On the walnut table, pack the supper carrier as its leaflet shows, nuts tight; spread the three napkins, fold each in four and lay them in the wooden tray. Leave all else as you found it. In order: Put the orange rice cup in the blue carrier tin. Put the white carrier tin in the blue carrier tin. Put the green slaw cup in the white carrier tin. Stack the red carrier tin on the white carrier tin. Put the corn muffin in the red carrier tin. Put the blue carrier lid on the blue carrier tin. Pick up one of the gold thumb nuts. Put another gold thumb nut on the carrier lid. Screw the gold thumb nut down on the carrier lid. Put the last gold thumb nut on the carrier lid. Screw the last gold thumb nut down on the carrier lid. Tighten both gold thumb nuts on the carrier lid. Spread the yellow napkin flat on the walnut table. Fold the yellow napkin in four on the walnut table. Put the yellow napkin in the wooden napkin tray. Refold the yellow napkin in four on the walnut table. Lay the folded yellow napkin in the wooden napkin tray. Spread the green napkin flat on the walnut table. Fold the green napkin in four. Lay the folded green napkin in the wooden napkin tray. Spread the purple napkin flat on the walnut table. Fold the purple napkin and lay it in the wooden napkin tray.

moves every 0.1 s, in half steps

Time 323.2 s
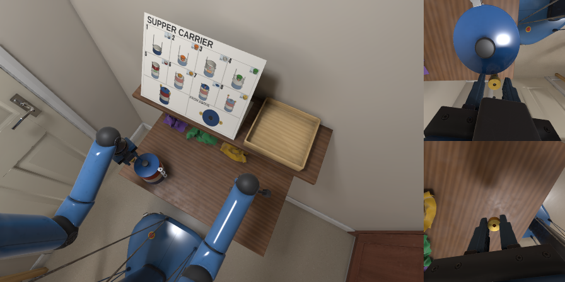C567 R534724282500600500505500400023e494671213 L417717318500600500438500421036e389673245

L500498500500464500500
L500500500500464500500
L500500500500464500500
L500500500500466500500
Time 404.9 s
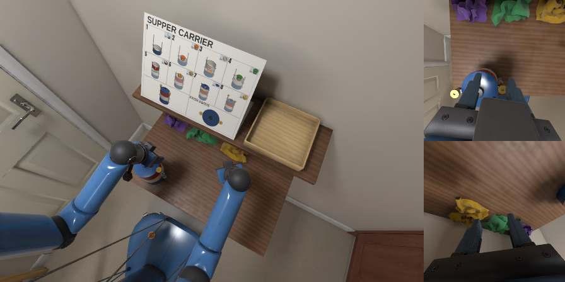C567 R519711308488591540404500471050e492671213 L448699317515594530579506440050e388673245

hold
B500497500
L500500500 B500488500
B500475500
B500463500
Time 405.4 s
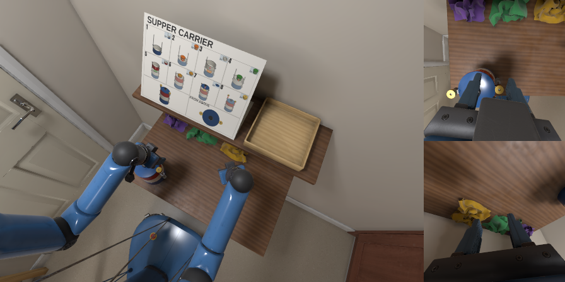C567 R521711307488591540404501471050e497671210 L450699316516594530579506440050e393673243

B500456500
B500454500
B500455500
B500461500
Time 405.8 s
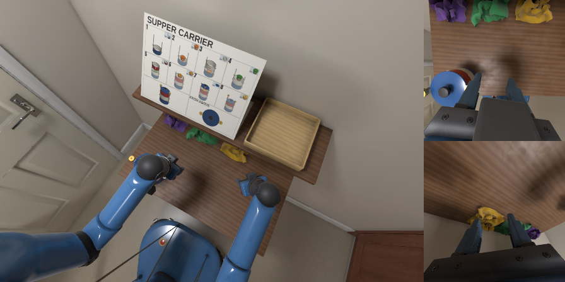C567 R542712296488591540404500471050e515671201 L471699305515594530579507440050e411673234

B500472501
B500485501
hold
hold
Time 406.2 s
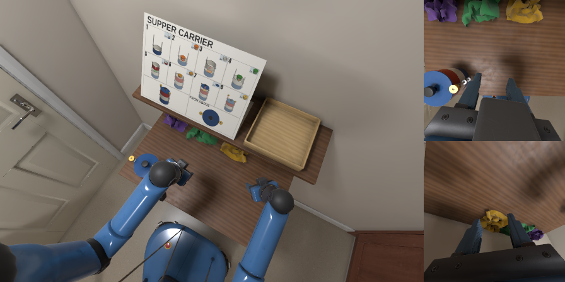C567 R549711292488591540404500471050e522671197 L478699302515594530580507440050e418673230

hold
hold
hold
hold
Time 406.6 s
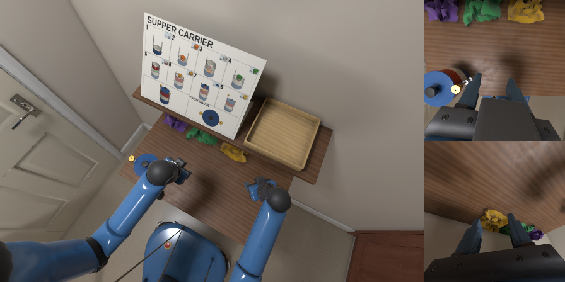C567 R548711293488591540404500471050e522671198 L477699302515594530580506440050e418673230

hold
hold
R497498501
hold
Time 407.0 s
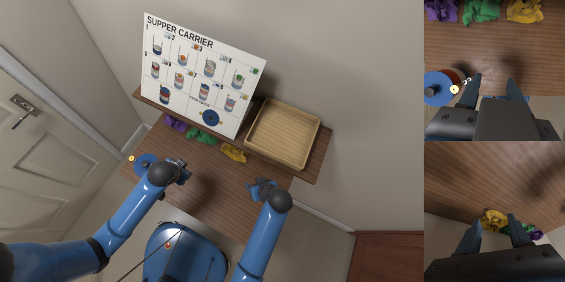C567 R548711293488591540404500471050e522671197 L477699302515594530580506440050e418673230

R500502500 L500502500
R501514498e500512500 L501512498e500512500
R501528498e500528500 L501526498e500528500
R500540500e500540500 L500540500e500540500
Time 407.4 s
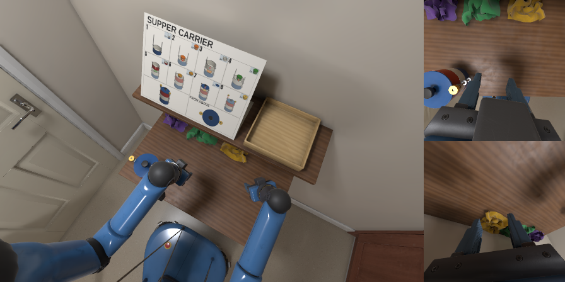C567 R548714293488591540404500471050e522674197 L477701302515594530580506440050e418676230

R499548502e500542500 L500550500e498542499
R499550502e500542500 L500552500e497542496
R500544500e500540500 L500544500e498540499
R501538498e500540500 L500538500e500540500
